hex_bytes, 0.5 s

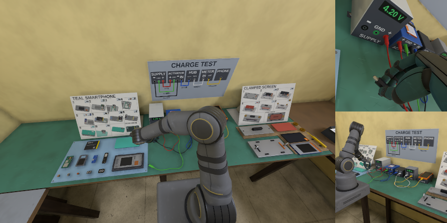R -77 615 377, 0 100 0, 57 0 82, 6, tips 13 30 104, 21 48 105, 6 48 105. Base. Head -6 44. Camera 690, 0 70 72, 100 0 0

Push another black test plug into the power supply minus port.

9E59548217FA802BEBFFF800800800800800800800800800800800800800800
